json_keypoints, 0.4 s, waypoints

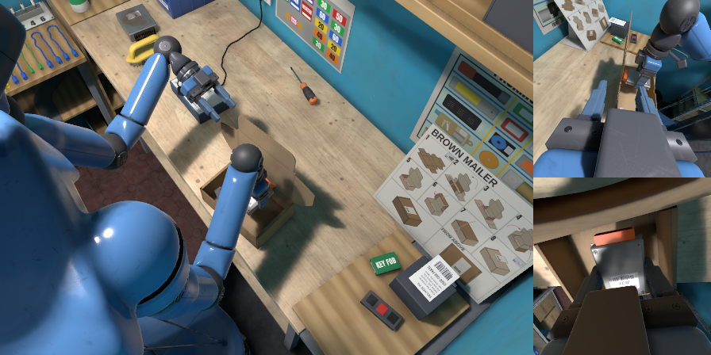R 457 -69 113, 9 2 -100, -9 -100 -3, 69. L 538 110 274, -1 -91 -42, -100 1 -1, 50. Base. Camera 56 -467 1188, 38 33 -87, 66 -75 0
{"right": {"points": [445.6, -71.9, 232.1, 460.8, -24.6, 114.0, 452.5, -113.6, 111.2]}, "left": {"points": [539.1, 218.5, 324.0, 502.8, 110.1, 273.4, 573.3, 109.1, 274.0]}, "base": [0.0, 0.0, 0.000]}

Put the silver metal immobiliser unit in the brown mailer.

{"right": {"points": [460.9, -7.4, 184.7, 462.8, 28.1, 64.5, 460.0, -43.8, 64.8]}, "left": {"points": [539.2, 218.3, 323.5, 503.4, 109.8, 272.9, 573.1, 108.9, 273.4]}, "base": [0.3, 0.1, 0.000]}
